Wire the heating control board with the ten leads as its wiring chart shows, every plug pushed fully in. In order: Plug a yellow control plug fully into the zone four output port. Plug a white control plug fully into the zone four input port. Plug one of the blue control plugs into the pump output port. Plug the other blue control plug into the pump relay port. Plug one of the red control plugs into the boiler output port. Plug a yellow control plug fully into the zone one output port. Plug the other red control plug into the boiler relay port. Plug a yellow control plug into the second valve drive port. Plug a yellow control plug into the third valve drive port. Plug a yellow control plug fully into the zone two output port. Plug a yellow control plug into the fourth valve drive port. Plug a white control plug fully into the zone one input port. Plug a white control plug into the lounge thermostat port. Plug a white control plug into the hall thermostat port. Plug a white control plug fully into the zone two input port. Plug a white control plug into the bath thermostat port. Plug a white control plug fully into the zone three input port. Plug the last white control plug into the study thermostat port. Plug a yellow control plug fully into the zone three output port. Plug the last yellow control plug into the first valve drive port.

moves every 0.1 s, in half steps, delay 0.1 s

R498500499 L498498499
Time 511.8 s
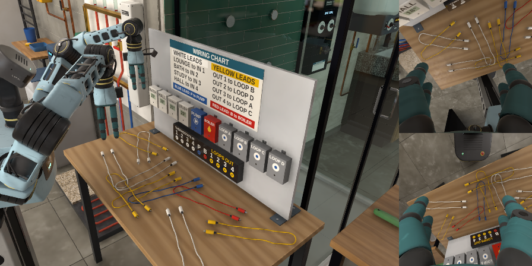C529 R431619477500600500474500596112t519434631i519566631m481566631r481434631e415584405 L437618575500600500526500404112t519566631i519434631m481434631r481566631e366590584

R498496499 L496496498
R498490499e502492501 L497490496e503492499
R497480496e502480501 L497480496e503480499
R497468496e500468500 L499468497e503468499
R497456496e500458500 L498456499e503456499
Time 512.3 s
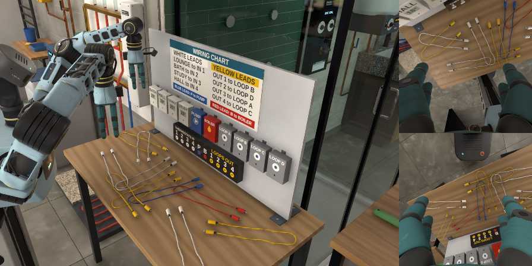C529 R431618477500600500474500596112t519434631i519566631m481566631r481434631e415583405 L437617575500600500526500404112t519566631i519434631m481434631r481566631e366589584

R498444499e501450503 L496444498e504448497
R498434499e500444504 L496434498e504442495
R498434499e500442504 L497432496e504442495
R497438496e501444503 L499436497e504442497
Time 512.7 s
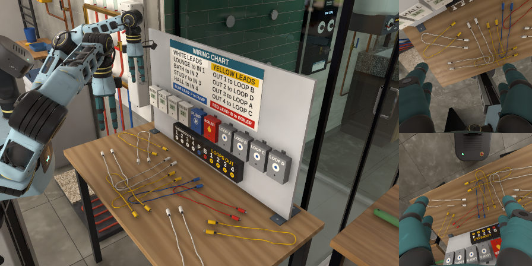C529 R431610477500600500474500596112t519434631i519566631m481566631r481434631e415576405 L437609575500600500526500404112t519566631i519434631m481434631r481566631e366582583

R497440496e502444501 L499438497e504442497
R497440496e502444501 L498440499e504442497
R498444499e502444501 L498444499e503444499
R498444499e502444501 L496444498e503444499
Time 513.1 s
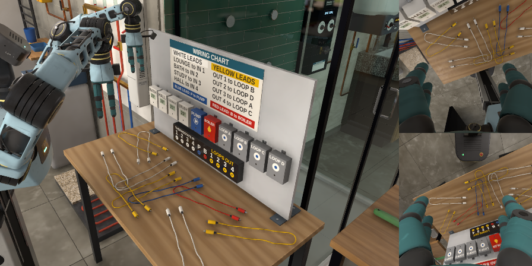C529 R431600477500600500474500596112t519434631i519566631m481566631r481434631e415566405 L437599575500600500526500404112t519566631i519434631m481434631r481566631e366572583

R498446499e502444501 L496446498e502446501
R498442499e502444501 L497442496e503444499
R497444496e502444501 L499442497e503444499
R497442496e502444501 L499440497e504442497
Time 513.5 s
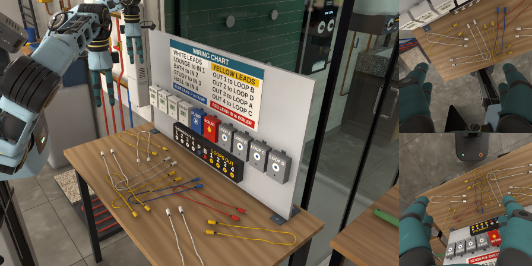C529 R431591477500600500474500596112t519434631i519566631m481566631r481434631e415557405 L437590575500600500526500404112t519566631i519434631m481434631r481566631e366563583

R497444496e502444501 L499444497e503444499
R498442499e502444501 L496442498e503444499
R498444499e502444501 L496444498e502444501
R498444499e502444501 L496442498e502444501
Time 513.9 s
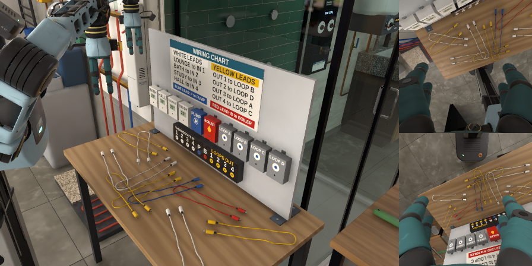C529 R431582477500600500474500596112t519434631i519566631m481566631r481434631e415548405 L437581575500600500526500404112t519566631i519434631m481434631r481566631e366554583

R496444498e500444500 L498442499e503444499
R497444496e500444500 L499442497e503444499
R497440496e500444500 L497442496e504444497
R497442496e502444501 L497444496e503444499
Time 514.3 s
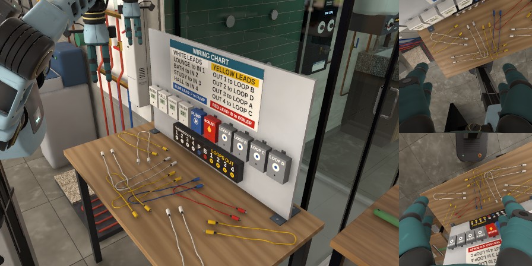C529 R431573477500600500474500596112t519434631i519566631m481566631r481434631e415539405 L437572576500600500526500404112t519566631i519434631m481434631r481566631e366545583

R499442497e502444501 L497442496e503444499
R498444499e502444501 L496442498e503444499
R498444499e502444501 L496442498e503444499
R496444498e502444501 L498444499e503444499
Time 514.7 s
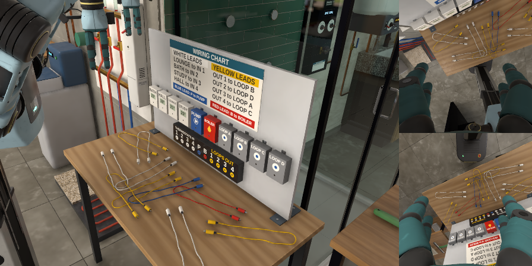C529 R431564477500600500474500596112t519434631i519566631m481566631r481434631e415530405 L437563575500600500526500404112t519566631i519434631m481434631r481566631e366536583

R496450498e503446499 L498450499e501446503
R497460496e504450497 L499460497e500452504
R497472496e503464499 L497472496e500466504
hold
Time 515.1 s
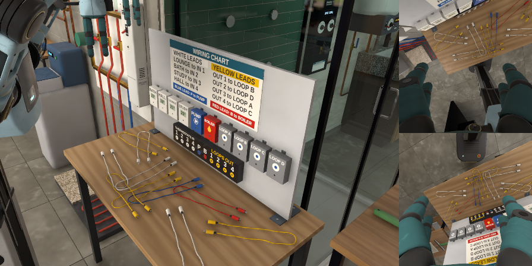C529 R431556477500600500474500596112t519434631i519566631m481566631r481434631e415522405 L437555576500600500526500404112t519566631i519434631m481434631r481566631e366528583

L496492498
R498496499
hold
hold
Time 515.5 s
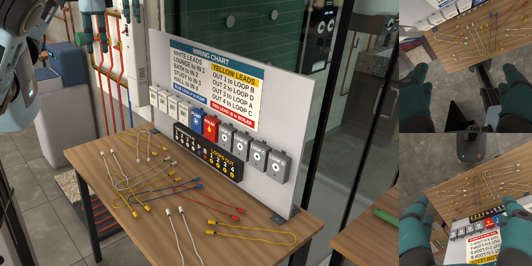C529 R431554477500600500474500596112t519434631i519566631m481566631r481434631e415519405 L437553575500600500526500404112t519566631i519434631m481434631r481566631e366525584

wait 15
L497498496
hold
hold
hold
hold
L496500498
L496506498496500498500
L496514498491500496500e487498505
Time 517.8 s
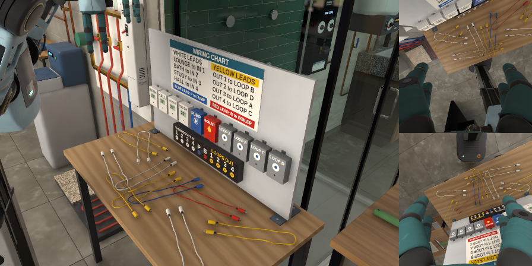C529 R431554477500600500474500596112t519434631i519566631m481566631r481434631e415519405 L437553575500600500526500404112t519566631i519434631m481434631r481566631e366525584

L495522496484498492500e474496508
L494532495476498489500e464496510
L492542494469494486500e455500516
L491552491462492482500e444504520
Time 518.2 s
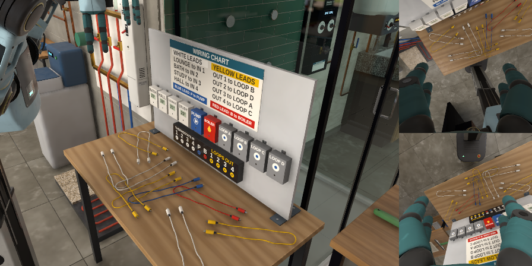C529 R431554477500600500474500596112t519434631i519566631m481566631r481434631e415519405 L437556575503600493527492404112t519566631i519434631m481434631r481566631e362525585

L491558487452486480500e436508523
L491564482440478476500e428516526
L491564481430470474500e423524528
L495564478421460472500e418532530
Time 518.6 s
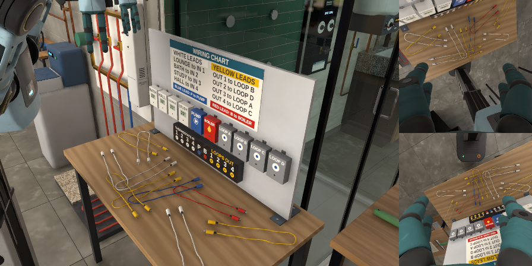C529 R431554477500600500474500596112t519434631i519566631m481566631r481434631e415519405 L436565573514594470530467411112t519566631i519434631m481434631r481566631e352526588

L499562478414448471500e415542531
L505560480407436472500e415552531
L511562485402424478500e418562532
L519568498395408488500e425574533
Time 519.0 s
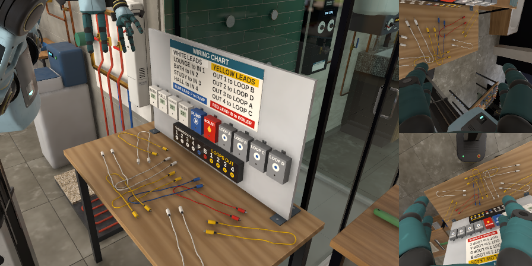C529 R431554477500600500474500596112t519434631i519566631m481566631r481434631e415519405 L437575569539569439541428444112t519566631i519434631m481434631r481566631e339532593

L532582522387390505500e437588535
L543614560378368529500e452604537
L540666594373354558500e471614537
L516726603372350588500e493618534
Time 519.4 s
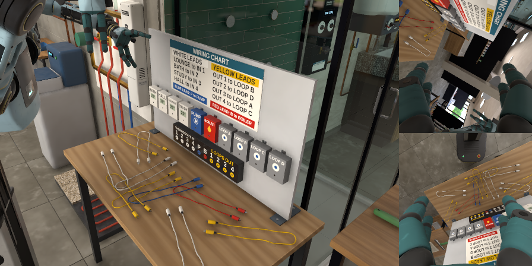C529 R430554477500600500474500596112t519434631i519566631m481566631r481434631e415519405 L442586572576530442549415521112t519566631i519434631m481434631r481566631e328545599

L476776579377360610500e511614529
L429796533389378627500e518608524
L390784484407400633500e527596517
L367744444428424630500e534586512
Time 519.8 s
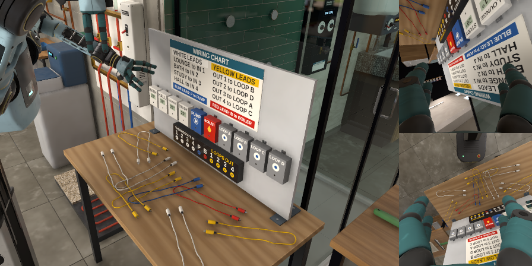C529 R431554478500600500474500596112t519434631i519566631m481566631r481434631e415519405 L443624588586549484527482594112t519566631i519434631m481434631r481566631e328563604

L362690431452444621500
L375634441475462605500
L395586464494474588500e538554504
L419552489509484570500e538536504
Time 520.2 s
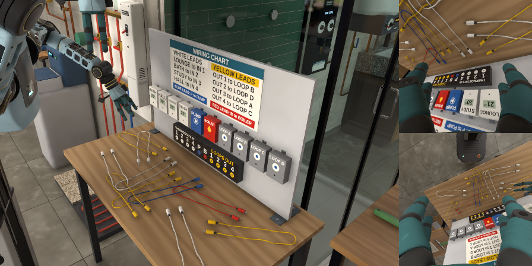C529 R431554477500600500474500596112t519434631i519566631m481566631r481434631e415519405 L422660580544589486488521597112t519566631i519434631m481434631r481566631e332575605

L442526510518490555500e539524503
L461510522522494542500e534516503
L473500525521494530500
L484496519517496519500
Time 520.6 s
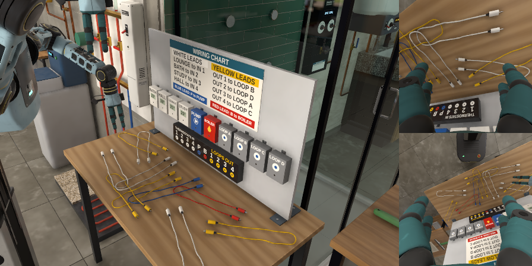C529 R431554478500600500474500596112t519434631i519566631m481566631r481434631e415519405 L410667579513599493476510597112t519566631i519434631m481434631r481566631e338580606

L490496513
hold
hold
hold
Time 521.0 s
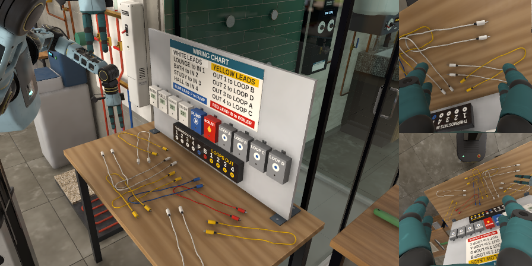C529 R431554477500600500474500596112t519434631i519566631m481566631r481434631e415519405 L408667582504600501474501596112t519566631i519434631m481434631r481566631e340581606

hold
hold
hold
L498498495
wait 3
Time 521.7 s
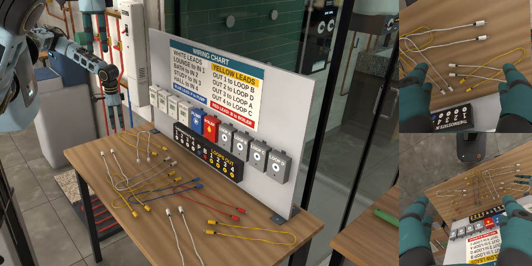C529 R431554477500600500474500596112t519434631i519566631m481566631r481434631e415519405 L408667582504600501474500596112t519566631i519434631m481434631r481566631e340581606

R498500495t500501500i500499500m500499500r500501500 Lt500499500i500501500m500501500r500499500
R500510491t500512500i500488500m500488500r500512500 Lt500488500i500512500m500512500r500488500
R501524483
R507550470t500511500i500489500m500489500r500511500 Lt500489500i500511500m500511500r500489500
R512574455t500511499i500490499m500490499r500510499 Lt500489500i500511500m500511500r500490500
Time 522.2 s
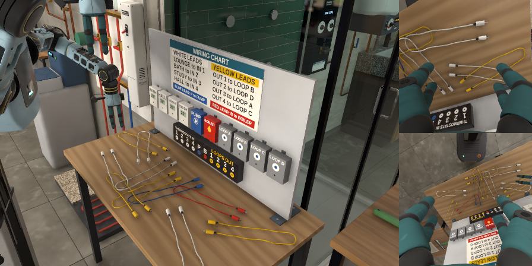C529 R431556476500600500474500596095t519445631i519556632m481556632r481444632e416519404 L408667582504600501474500596095t519555631i519444631m481444631r481556632e340581606

R519602440501500498500t500511497i500489499m500489499r500511499e511544434 Lt500489497i500511499m500511499r500489499
R522622431t500511491i500489494m500489494r500511494e510552427 Lt500489493i500511495m500511495r500489495
R524634425t500517483i500488487m500488487r500512487e507560424 Lt500485485i500511488m500511488r500489489
R523638422501500498500t500515484i500484483m500484483r500516483e507568424 Lt500485483i500516482m500516482r500483482
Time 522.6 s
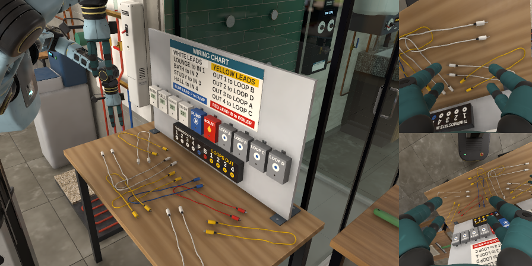C529 R434572468501600500474500597068t519459626i519543629m481543629r481457629e418526395 L408667582504600501474500596068t519541627i519457629m481457629r481543629e340581606

R523640422t500511488i500486485m500486485r500514485e505574427 Lt500488487i500514485m500514485r500486485
R523642422t500508493i500490489m500490489r500510489e502580430 L498498499t500492491i500511488m500511488r500489488
R523642422t500508496i500491493m500491493r500509493e498582435 Lt500492496i500509493m500509493r500492493
R523642422499500497500t500503498i500492496m500492496r500508496e495592436 Lt500498498i500508496m500508496r500492496
